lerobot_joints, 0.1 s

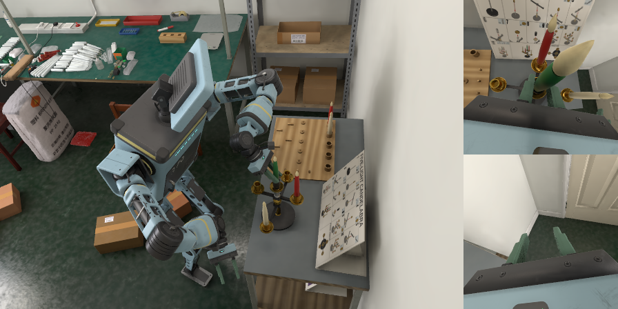R joints 119 32 -141 119 -147 94 -29, 488 -316 61, 61 -58 -54, -69 -72 -1, 50. L joints 131 21 -99 113 -115 86 -82, 523 50 283, 64 5 -76, 8 -100 0, 24. Torso joints 445. Base. Camera 950 -772 1445, -41 54 -73, 86 49 -12
{"right_j1.pos": 119.0, "right_j2.pos": 31.8, "right_j3.pos": -141.2, "right_j4.pos": 119.1, "right_j5.pos": -147.3, "right_j6.pos": 94.3, "right_j7.pos": -29.4, "right_grip.pos": 46, "left_j1.pos": 130.7, "left_j2.pos": 21.0, "left_j3.pos": -98.8, "left_j4.pos": 112.9, "left_j5.pos": -114.8, "left_j6.pos": 86.2, "left_j7.pos": -81.8, "left_grip.pos": 22, "t1.pos": 444.7, "forward.pos": 0.0, "left.pos": 0.0, "turn_left.pos": 0.0}

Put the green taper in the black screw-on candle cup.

{"right_j1.pos": 119.0, "right_j2.pos": 31.8, "right_j3.pos": -141.2, "right_j4.pos": 119.2, "right_j5.pos": -147.3, "right_j6.pos": 94.3, "right_j7.pos": -29.4, "right_grip.pos": 46, "left_j1.pos": 130.7, "left_j2.pos": 21.0, "left_j3.pos": -98.8, "left_j4.pos": 112.9, "left_j5.pos": -114.9, "left_j6.pos": 86.2, "left_j7.pos": -81.8, "left_grip.pos": 32, "t1.pos": 444.7, "forward.pos": 0.0, "left.pos": 0.0, "turn_left.pos": 0.0}
